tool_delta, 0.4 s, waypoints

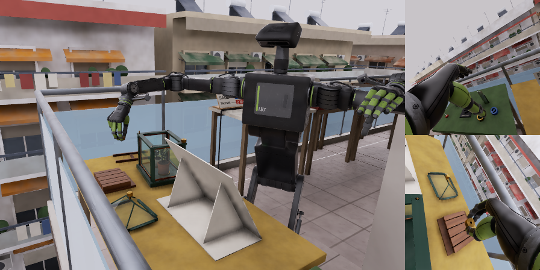R -346 388 1214, -1 100 -1, -28 -1 -96, 17, tips 16 31 124, 24 64 125, 6 62 125, -10 43 56, -22 42 51. L 418 167 706, -52 78 -34, 49 60 63, 96, tips 15 12 123, 21 -106 124, 4 -106 125, -13 -107 122, -28 -104 102. Base. Camera 609, 1 29 96, 100 -3 0

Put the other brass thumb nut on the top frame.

R500418454501501485485t501515495i499493498m500492497r500500500l501500500 L500500500500500500500i500500500m500500500 B500500500
